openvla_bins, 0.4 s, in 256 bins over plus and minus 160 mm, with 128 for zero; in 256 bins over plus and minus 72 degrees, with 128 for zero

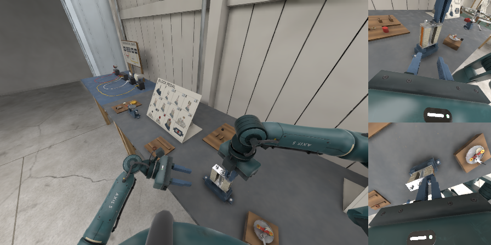R 160 185 428, 0 79 61, 52 52 -68, 9. L 15 211 472, 94 29 17, -5 62 -78, 40. Base. Camera 547, 0 -80 -60

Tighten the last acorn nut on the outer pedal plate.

128 128 128 128 129 128 56 128 128 128 128 128 128 93 128 128 128
